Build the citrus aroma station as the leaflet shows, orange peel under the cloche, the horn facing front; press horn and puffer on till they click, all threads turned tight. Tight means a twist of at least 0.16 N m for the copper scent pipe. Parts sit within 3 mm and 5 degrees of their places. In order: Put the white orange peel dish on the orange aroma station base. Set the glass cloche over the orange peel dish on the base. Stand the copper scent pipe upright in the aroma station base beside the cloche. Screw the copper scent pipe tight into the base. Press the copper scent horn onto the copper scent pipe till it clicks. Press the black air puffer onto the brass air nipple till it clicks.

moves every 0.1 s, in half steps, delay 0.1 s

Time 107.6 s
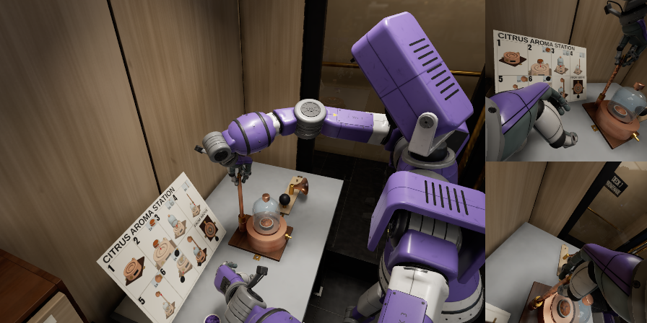C534 R489659458500600501562499579009t516533625i525557625m505557625r490542556e545601457 L490685382535570562587500450044t515483624i524424625m506424625r490460566e541636285

R500500500499388499500t499496499i499506500m501505500r500499504
R500500500499388499500t499496500m501504500r500499505e552478588
R500500500500388500500t500499500r500499506
R500500500499390501500t500500501i500501501r500499505
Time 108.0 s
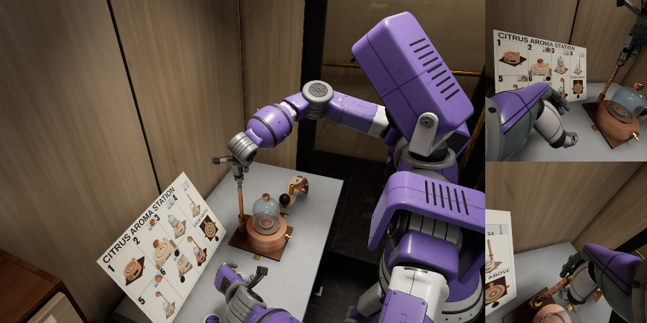C534 R489659458500600501481499598019t515529624i524563625m506563625r490541560e554594474 L490685382535570562587500451044t515483624i524424625m506424625r490460566e542636285

R501500499499386499500r500499504e570494583
R503500500499388499500
R501500501499392499500r500500501e565510566
R499502501497396500500
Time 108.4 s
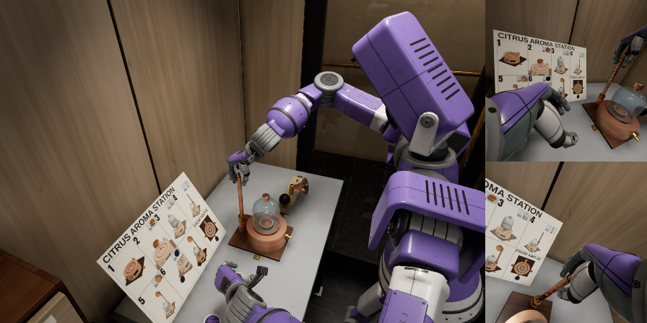C534 R489659457500600501421500562020t515529625i524564626m506564625r490540565e567593491 L490685382535570562587500451044t515483624i524424625m506424625r490460566e542636285

R499500501497402500500
R497498503499408501500e533520527
R497500503499416501500
R497500503497418500500t500505500i500495500m500497500
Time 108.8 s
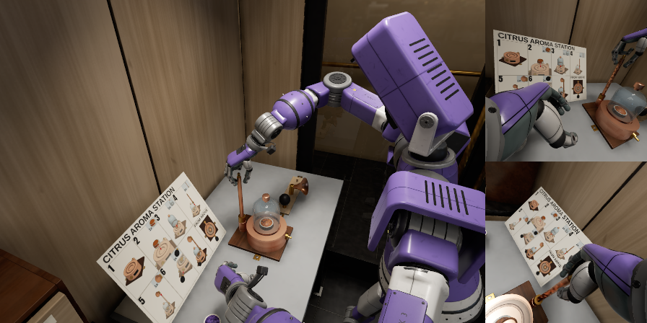C534 R489659457500600502401501486020t515529625i524564626m506564625r490540566e576597499 L490685382535570562587500451044t515483624i524424625m506424625r490460566e542636285

R499502501499418499500t500506500i500494500m500496501e488572505
R499500501499416499500t500506500i500494500m500496501e475590493
R499502501499406499500t500505500i500494500m500495500
R499500501499396499500t500500499i500494500m500494500
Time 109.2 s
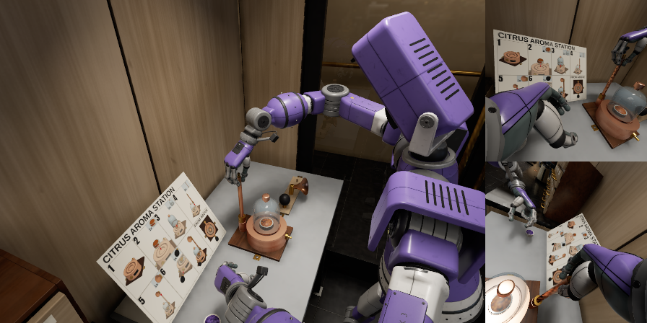C534 R489659457500600501421501438012t515533625i524559626m506561626r490540566e574610500 L490685382535570562587500451044t515483624i524424625m506424625r490460566e541636285

R499500499500416500500t500503499i499498499m500498499
R500502497500458500500t500512496i498495497m500496497r500501499
Rt501521493i498493496m500494496r500500497
Rt501524491i498490496m500492496r500500497
